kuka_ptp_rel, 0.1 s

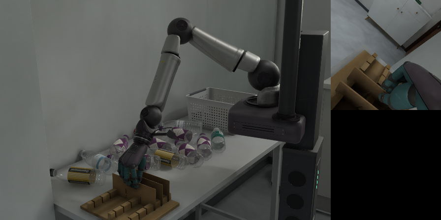R joints -16 62 37 101 -140 1 83, 364 427 835, 0 2 -100, 8 100 2, 0, tips 15 39 125, 21 54 126, 4 53 126, -12 51 122, -28 55 109. Torso joints 736. Base. Camera -303 1418 1453, 46 -84 -29, -88 -48 -2

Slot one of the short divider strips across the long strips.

PTP_REL {A1 -0.06, A2 -0.15, A3 -0.09, A4 -0.01, A5 0.09, A6 -0.14, A7 0.04}
SET_thumb({thumb_x 0.0, thumb_y 2.1, thumb_z -0.4})
SET_index({index_x 0.0, index_y -1.3, index_z 0.0})
SET_middle({middle_x 0.0, middle_y -2.0, middle_z -0.5})
SET_little({little_x 0.4, little_y -1.1, little_z 0.1})
